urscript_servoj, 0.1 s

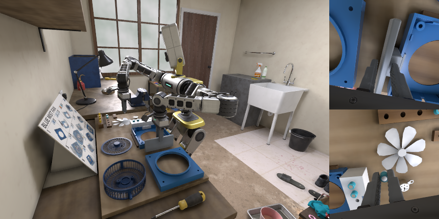R joints 117 14 -112 94 -64 75 65, 421 -19 132, 0 0 -100, 12 -99 0, 14. L joints 123 83 -122 130 -86 89 -134, 312 320 87, -1 0 -100, -2 -100 0, 24. Torso joints 369. Base. Camera 590 959 514, -40 -84 -36, -91 42 3
servoj([2.0373, 0.2488, -1.9543, 1.6440, -1.1224, 1.3088, 1.1266]) # right
rq_move(223) # right
servoj([2.1522, 1.4439, -2.1308, 2.2765, -1.4975, 1.5457, -2.3457]) # left
rq_move(199) # left
set_torso([0.369])
set_base([0.000, 0.000, 0.0000])

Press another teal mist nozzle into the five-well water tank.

servoj([2.0622, 0.1670, -1.9151, 1.7098, -1.1009, 1.2831, 1.2674]) # right
rq_move(255) # right
set_base([0.000, 0.000, 0.0001])
